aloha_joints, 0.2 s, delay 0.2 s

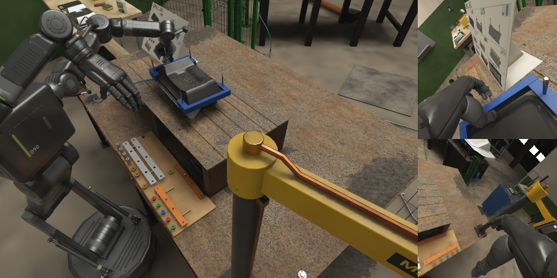R joints 130 3 -80 72 -90 101 -111, 430 71 639, 0 0 -100, 100 0 0, 96, tips 15 -12 123, 21 106 124, 4 106 125, -13 107 122, -28 104 102. L joints 18 107 -37 71 81 -92 114, 191 773 334, 5 -4 -100, 77 -63 7, 33, tips 15 -23 125, 23 -70 125, 7 -70 125, -10 -40 66, -21 -39 59. Torso joints 379. Base. Camera 885 -399 1090, -27 63 -73, 94 33 -5
[0.310, 1.869, -0.637, 1.243, 1.413, -1.610, 1.994, 0.34, 0.015, -0.023, 0.125, 0.023, -0.070, 0.125, 0.007, -0.070, 0.125, -0.010, -0.040, 0.066, -0.021, -0.039, 0.059, 2.266, 0.049, -1.396, 1.254, -1.577, 1.756, -1.933, 1.00, 0.015, -0.012, 0.123, 0.021, 0.106, 0.124, 0.004, 0.106, 0.125, -0.013, 0.107, 0.122, -0.028, 0.104, 0.102, 0.379, 0.000, 0.000, 0.000]

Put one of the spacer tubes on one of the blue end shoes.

[0.415, 2.005, -0.688, 1.398, 1.446, -1.583, 1.861, 0.34, 0.015, -0.022, 0.125, 0.024, -0.070, 0.125, 0.007, -0.070, 0.125, -0.010, -0.040, 0.066, -0.021, -0.040, 0.059, 2.266, 0.049, -1.395, 1.255, -1.576, 1.756, -1.932, 1.00, 0.015, -0.012, 0.123, 0.021, 0.106, 0.124, 0.004, 0.106, 0.125, -0.013, 0.107, 0.122, -0.028, 0.104, 0.102, 0.379, 0.000, 0.000, 0.000]
